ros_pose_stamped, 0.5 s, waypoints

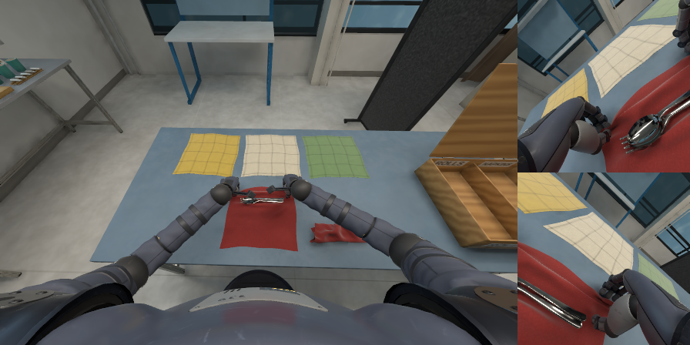R 518 -128 22, 2 0 -100, 100 1 2, 39, tips 15 20 124, 21 74 125, 4 74 125, -12 74 122, -28 77 109. L 513 106 13, 5 -1 -100, -100 5 -5, 0, tips 16 -43 122, 21 -57 124, 4 -58 124, -12 -54 122, -27 -57 110. Base. Head 0 54. Camera 123 0 716, 58 0 -81, 0 -100 0
right_pose: {position: {x: 0.5177, y: -0.1280, z: 0.0217}, orientation: {x: 0.705, y: 0.709, z: 0.007, w: 0.007}}
right_gripper: {position: 0.0387}
right_thumb: {thumb_x: 0.0150, thumb_y: 0.0201, thumb_z: 0.1240}
right_index: {index_x: 0.0212, index_y: 0.0736, index_z: 0.1252}
right_middle: {middle_x: 0.0036, middle_y: 0.0739, middle_z: 0.1252}
right_ring: {ring_x: -0.0123, ring_y: 0.0741, ring_z: 0.1216}
right_little: {little_x: -0.0277, little_y: 0.0768, little_z: 0.1092}
left_pose: {position: {x: 0.5130, y: 0.1059, z: 0.0132}, orientation: {x: -0.689, y: 0.724, z: -0.021, w: 0.017}}
left_gripper: {position: 0.0000}
left_thumb: {thumb_x: 0.0164, thumb_y: -0.0428, thumb_z: 0.1219}
left_index: {index_x: 0.0212, index_y: -0.0568, index_z: 0.1244}
left_middle: {middle_x: 0.0042, middle_y: -0.0582, middle_z: 0.1244}
left_ring: {ring_x: -0.0124, ring_y: -0.0543, ring_z: 0.1216}
left_little: {little_x: -0.0272, little_y: -0.0566, little_z: 0.1096}
base: {forward: 0.0000, left: 0.0000, turn_left: 0.000}
head: {pan: 0.000, tilt: 0.948}

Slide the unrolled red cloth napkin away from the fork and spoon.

right_pose: {position: {x: 0.5187, y: -0.1256, z: 0.0119}, orientation: {x: 0.705, y: 0.709, z: 0.008, w: 0.007}}
right_gripper: {position: 0.0327}
right_thumb: {thumb_x: 0.0156, thumb_y: 0.0261, thumb_z: 0.1240}
right_index: {index_x: 0.0212, index_y: 0.0716, index_z: 0.1252}
right_middle: {middle_x: 0.0036, middle_y: 0.0733, middle_z: 0.1252}
right_ring: {ring_x: -0.0123, ring_y: 0.0696, ring_z: 0.1216}
right_little: {little_x: -0.0277, little_y: 0.0714, little_z: 0.1094}
left_pose: {position: {x: 0.5132, y: 0.1060, z: 0.0124}, orientation: {x: -0.689, y: 0.724, z: -0.021, w: 0.017}}
left_gripper: {position: 0.0004}
left_thumb: {thumb_x: 0.0163, thumb_y: -0.0453, thumb_z: 0.1210}
left_index: {index_x: 0.0210, index_y: -0.0551, index_z: 0.1242}
left_middle: {middle_x: 0.0042, middle_y: -0.0580, middle_z: 0.1241}
left_ring: {ring_x: -0.0124, ring_y: -0.0546, ring_z: 0.1216}
left_little: {little_x: -0.0271, little_y: -0.0566, little_z: 0.1096}
base: {forward: 0.0000, left: 0.0000, turn_left: -0.001}
head: {pan: -0.002, tilt: 0.948}
